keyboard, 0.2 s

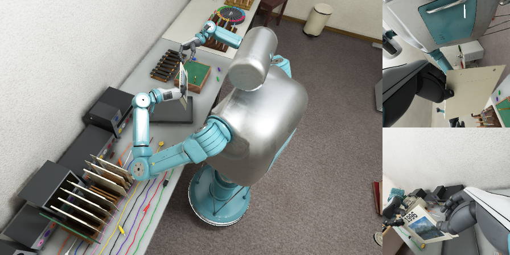R 16 790 955, -7 37 -93, -97 17 14, 23, tips 15 28 125, 24 65 125, 6 66 125. L -12 796 756, 32 40 86, -93 32 19, 0, tips 15 -39 124, 23 -54 125, 6 -54 125. Base. Camera 1110, 4 83 55, 100 -5 0

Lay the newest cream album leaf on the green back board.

R> a4 f7 s4 k2 q1 l2 x1 L> x1
